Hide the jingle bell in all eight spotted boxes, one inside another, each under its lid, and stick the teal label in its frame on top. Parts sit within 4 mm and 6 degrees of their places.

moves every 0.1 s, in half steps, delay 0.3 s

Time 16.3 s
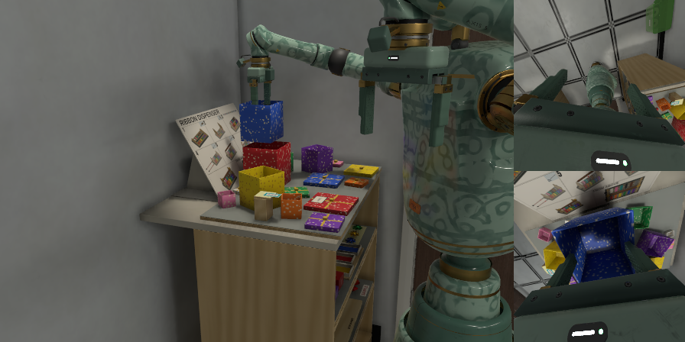C516 R502557631500600501543499590089e571522642 L552540412500600499439501579110e610514381

hold
hold
R500500500
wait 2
R500498500
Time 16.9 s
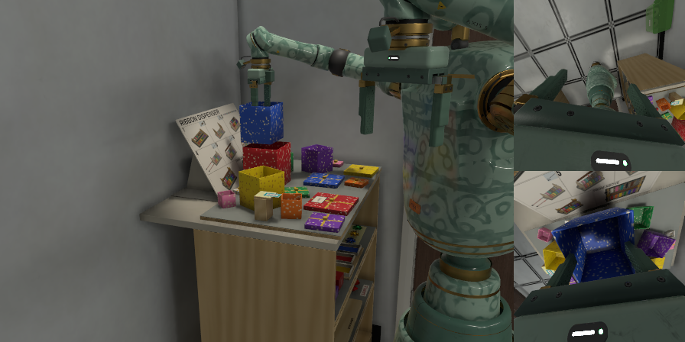C516 R502558631500600501543499590089e571522643 L552540412500600499439501579110e610514381

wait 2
R508500496499502502500
R516502493
R522504492
R520506491
R513508493
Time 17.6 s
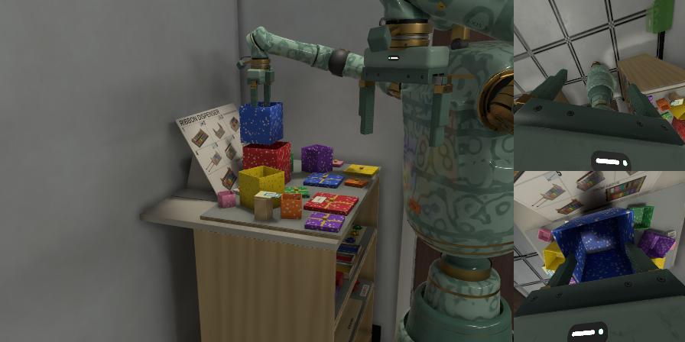C516 R502558631500600500543500590089e572522643 L552540412500600499439501579110e610514381

R507510498
R502514501
R502518501
R500532500
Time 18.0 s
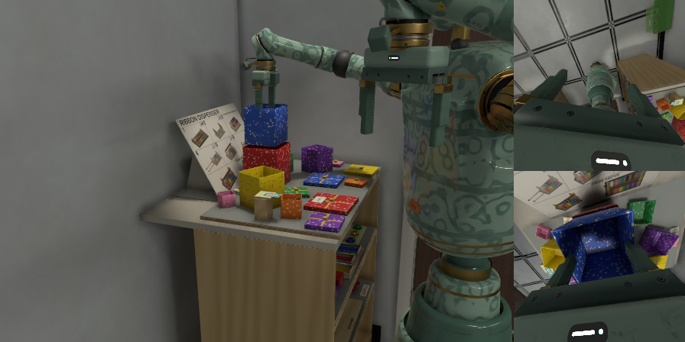C516 R506560629499600500544500590089e575524645 L552540412500600499439501579110e610514381

R500548500
R500560500
R502566501
R502570501
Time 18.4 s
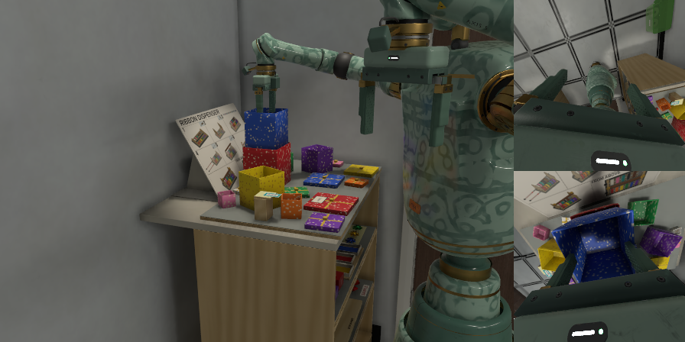C516 R506564629499600500544500590089e576525645 L552540412500600499439501579110e610514381

R501570498
R501568498
R500564500
R502552501
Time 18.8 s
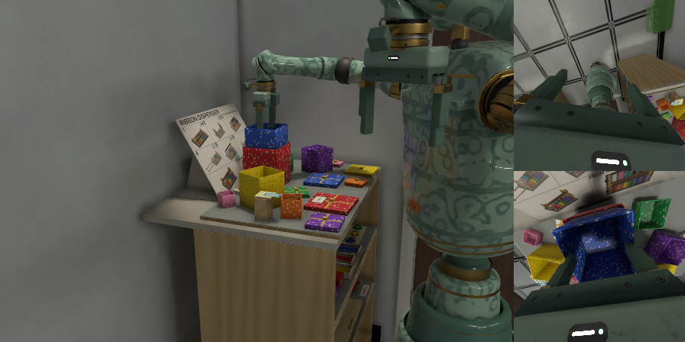C516 R506579629499600500544500590089e577530646 L552540412500600499439501579110e610514381

R502538501
R501524498
R501516498
R500508500
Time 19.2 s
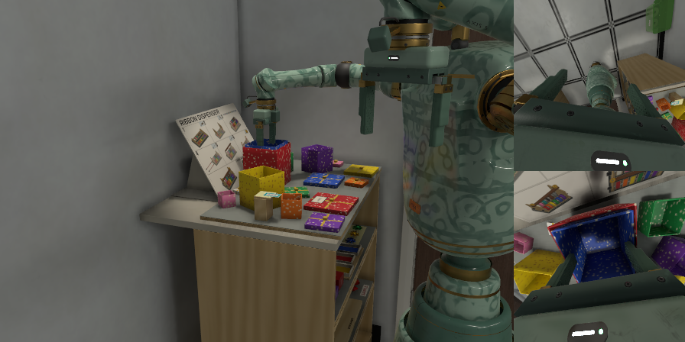C516 R506593629499600500543500590089e577533646 L552540412500600499439501579110e610514381

hold
hold
hold
R502500501500500500490
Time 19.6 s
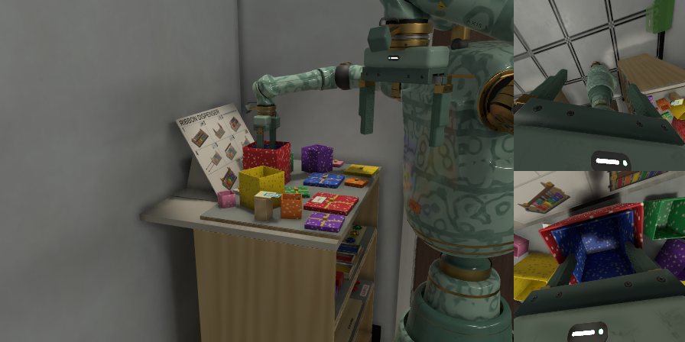C516 R506597629499600500543500590089e577534646 L552540412500600499439501579110e610514381

hold
hold
hold
R501494498
R501486498
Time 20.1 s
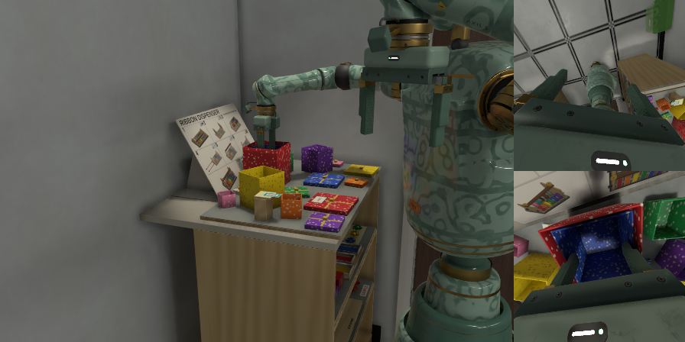C516 R506597629499600500543500590079e577534646 L552540412500600499439501579110e610514381

R501472498
R501456498e502484501
R499452489500504500500
R497460475500506500500
R495470455500510500480
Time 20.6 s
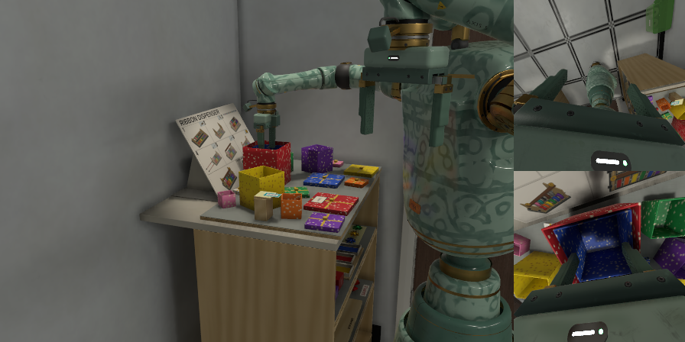C516 R506594629499600500543500590079e577533646 L552540412500600499439501579110e610514381

R491478434500514500500
R491484416500520500500
R491488403500522500500
R489492399500522500500
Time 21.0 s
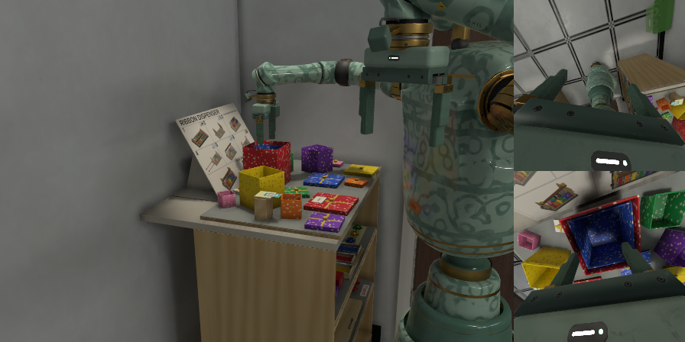C516 R505585624499600500547500588071e576530646 L552540412500600499439501579110e610514381

R489496399500524500500
R489502399498524499500e450476460
R489508399498524499500e448482456
R490514407500520500500e453490457
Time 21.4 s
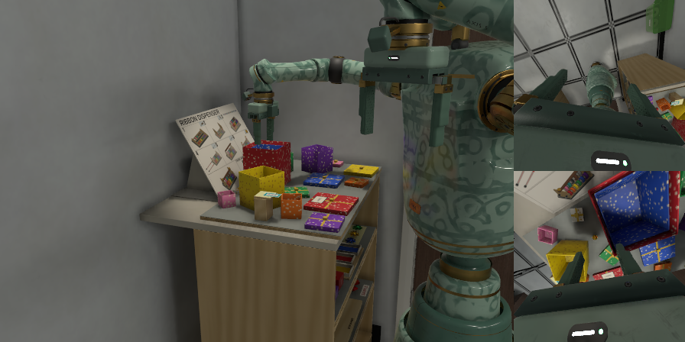C516 R503583605499600501560500580059e567528641 L552540412500600499439501579110e610514381

R491520421500518500500e457496458
R492520445499514502500
R498532468
R500534484
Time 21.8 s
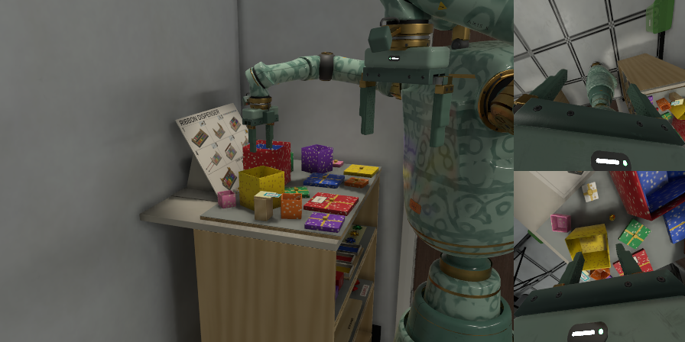C516 R501585584500600501573499569059e556524631 L552540412500600499439501579110e610514381

R499528494500502500500
R500518500
hold
hold
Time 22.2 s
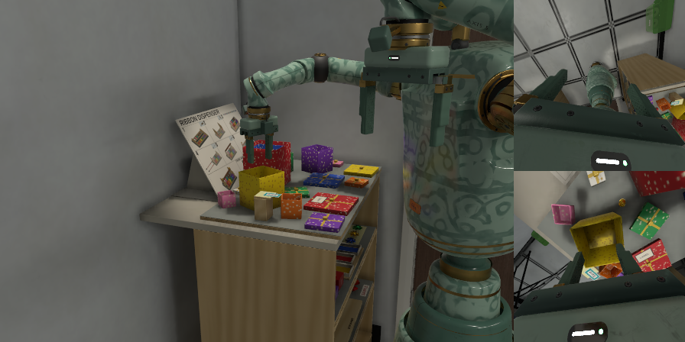C516 R500590575500600501577500564059e551525626 L552540412500600499439501579110e610514381

hold
hold
R503508500
R506518499
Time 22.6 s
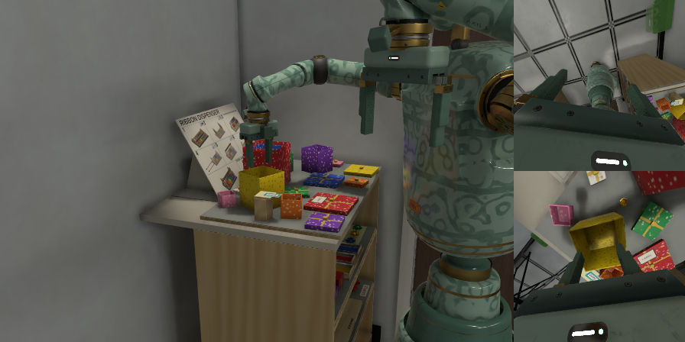C516 R500593575500600501578500563059e551526626 L552540412500600499439501579110e610514381

R506532499498498499500
R504540501
R503534500
R502522501499500502520
R502512501
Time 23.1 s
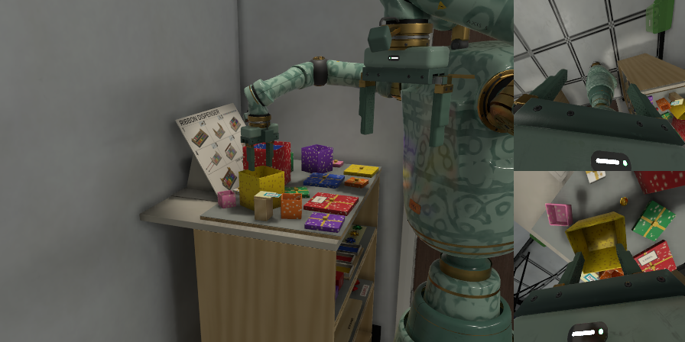C516 R500596575500600501577500563059e550528626 L552540412500600499439501579110e610514381

hold
hold
hold
hold
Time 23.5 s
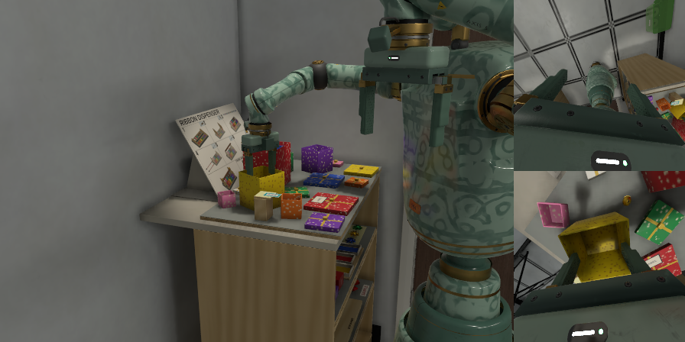C516 R501602575500600500577500564075e550531626 L552540412500600499439501579110e610514381

R500494500
R500480500
R501454498
R503434500
R502416501
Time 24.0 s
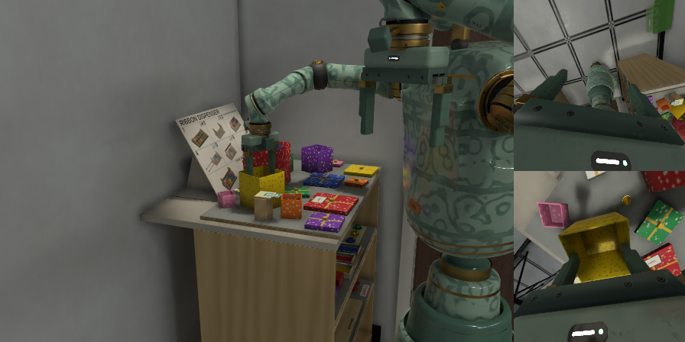C516 R501602575500600500577500564075e550531626 L552540412500600499439501579110e610514381

R502408504
R502412520500496500500
R506418538500490500500
R506418553501486498500
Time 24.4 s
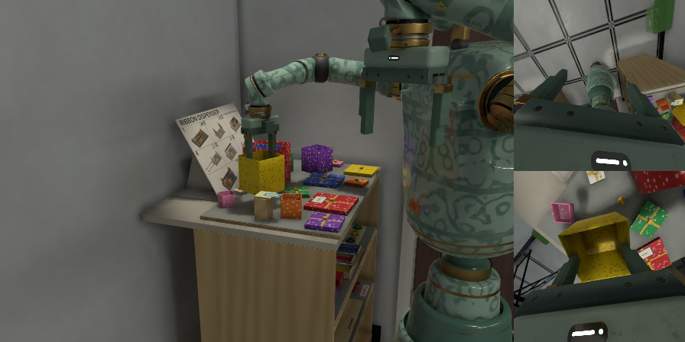C516 R501587575500600500577500564075e552525627 L552540412500600499439501579110e610514381

R506418563500486500500
R506428566500486500500
R506444569500484500500
R506462579501482498500
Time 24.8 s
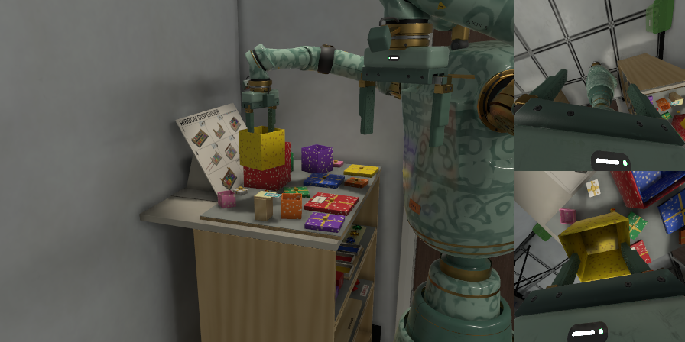C516 R501569584500600500572500569075e556518630 L552540412500600499439501579110e610514381

R506476595503480500500
R508486606502476501500
R509492607500476500500
R508500602501478498500
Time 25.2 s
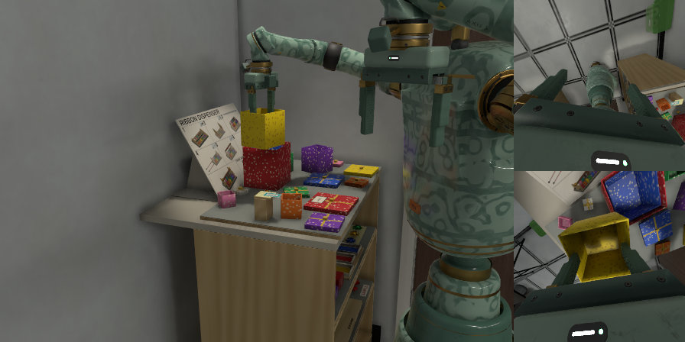C516 R502559597500600499565500576075e563516636 L552540412500600499439501579110e610514381

R507506590503480500500
R505514568502484501500
R504522547500490500500
R504526524
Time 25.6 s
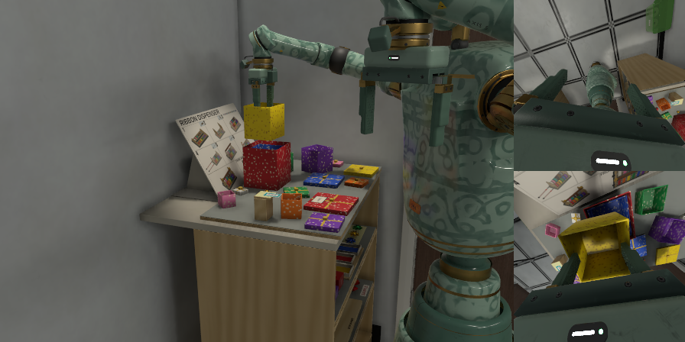C516 R504557621500600500549500587075e571520642 L552540412500600499439501579110e610514381

R503522510502498501500
R500512500
hold
hold
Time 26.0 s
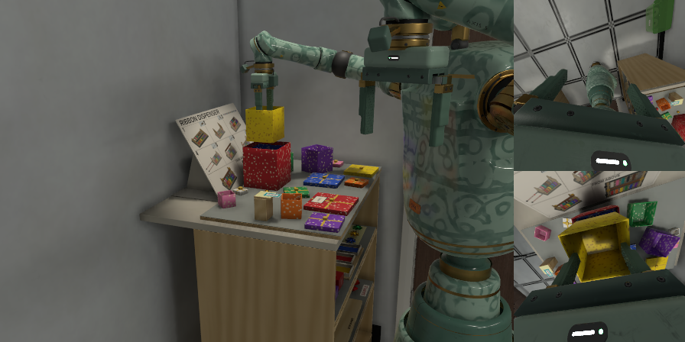C516 R505562630500600500543500590075e574524644 L552540412500600499439501579110e610514381

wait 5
R505504497
R509514495498500499500
R508532496
R503548500
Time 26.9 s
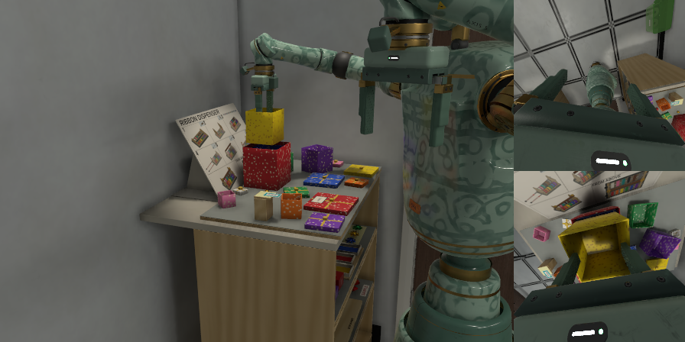C516 R504563630499600500543500590075e575524645 L552540412500600499439501579110e610514381

R500562500
R500570500
R502572501
R502572501
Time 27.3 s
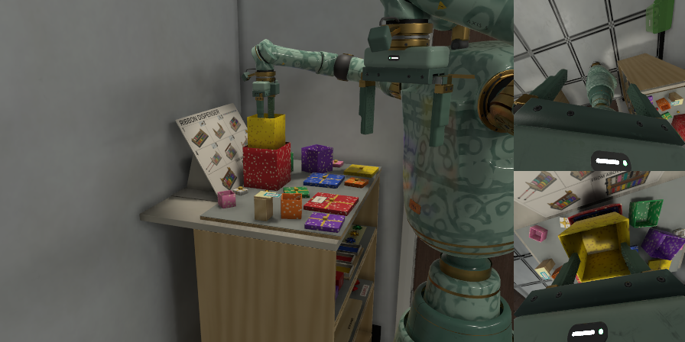C516 R506568629500600500543500590075e576527646 L552540412500600499439501579110e610514381

R500572500
R500568500
R501554498
R501540498
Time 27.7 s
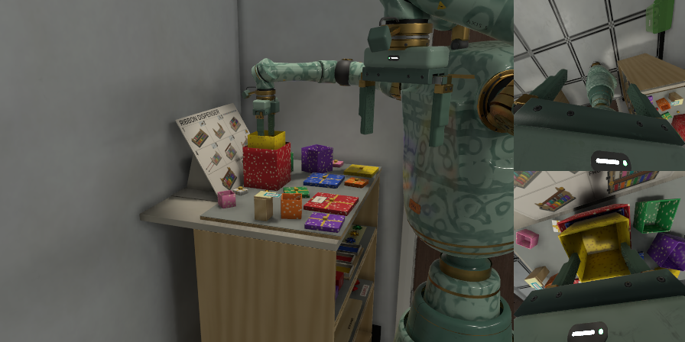C516 R505585629500600500543500590075e577531646 L552540412500600499439501579110e610514381

R500528500
R502518501
R502508501
hold
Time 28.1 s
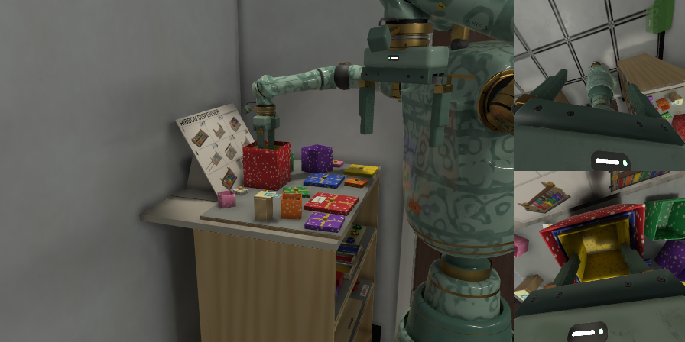C516 R505598629500600500543500590075e576534646 L552540412500600499439501579110e610514381

hold
hold
R501500498500500500490
hold
hold
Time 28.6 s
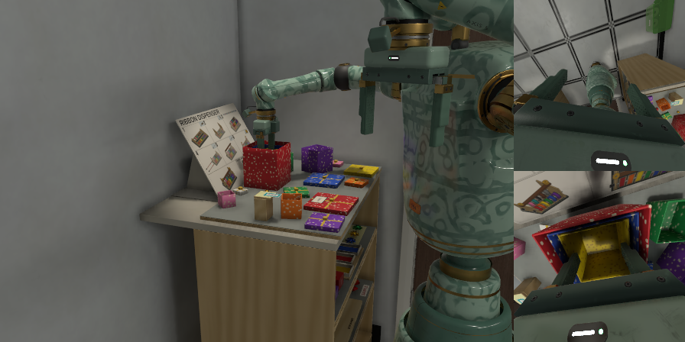C516 R505600629500600500543500590075e576534646 L552540412500600499439501579110e610514381

R502500501
R502494501
R500484500
R500466500
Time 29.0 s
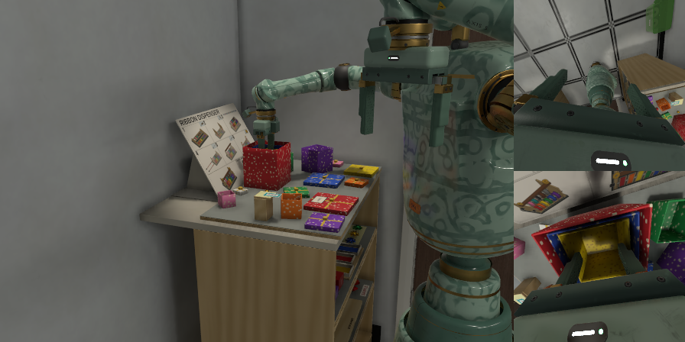C516 R505600629500600500543500590065e576534646 L552540412500600499439501579110e610514381

R500448500
R504440501500498500500
R511446506500494500500
R522458515500488500480
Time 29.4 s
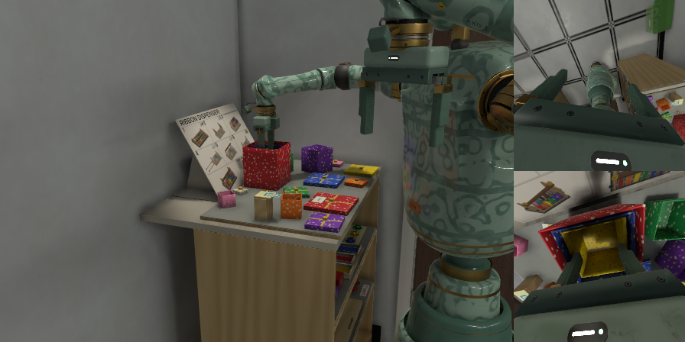C516 R505596629500600500543500590065e576534646 L552540412500600499439501579110e610514381

R532472523500480500500
R545480533500472500500
R553482540500466500500
R557482543501462498500
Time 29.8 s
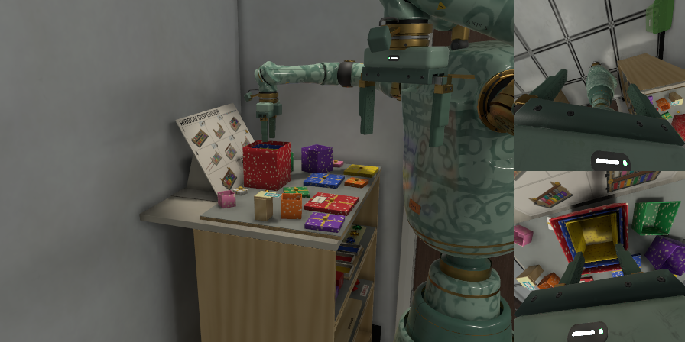C516 R508585631499600500537501593046e579532647 L552540412500600499439501579110e610514381

R559486545501462498500
R557490543500462500500
R557496543500462500500
R560500543501462498500e556520507 Le500498500
